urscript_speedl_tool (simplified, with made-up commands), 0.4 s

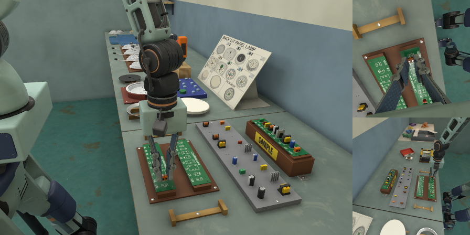R -28 406 519, 0 100 0, -97 0 -25, 14. Base. Camera 467, 0 45 90, 100 0 0

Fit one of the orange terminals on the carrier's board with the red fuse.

speedl(in_tool([0.004, 0.002, 0.014, 0.00, 0.00, 0.00]), a=5)
rq_move(240)
set_base([0.000, 0.000, 0.000])
